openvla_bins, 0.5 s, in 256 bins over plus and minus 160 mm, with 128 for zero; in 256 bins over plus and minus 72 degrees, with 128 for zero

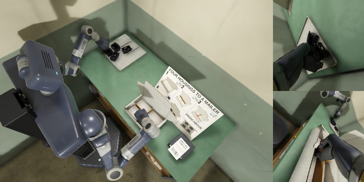R 28 183 1080, 12 24 96, -61 -75 26, 0, tips 15 38 124, 16 53 126, 7 45 63, -10 43 57, -22 41 52. L -271 -373 1349, 4 -11 99, -75 -66 -5, 8, tips 15 -30 124, 15 -63 125, 6 -43 75, -10 -40 66, -21 -39 60. Base. Camera 1906, 2 -46 -89

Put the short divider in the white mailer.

128 128 128 128 128 128 0 128 128 128 128 128 128 128 128 128 128 128 128 128 128 128 127 135 141 128 128 128 22 128 128 128 128 128 128 128 128 128 128 128 128 128 128 128 128 128 128
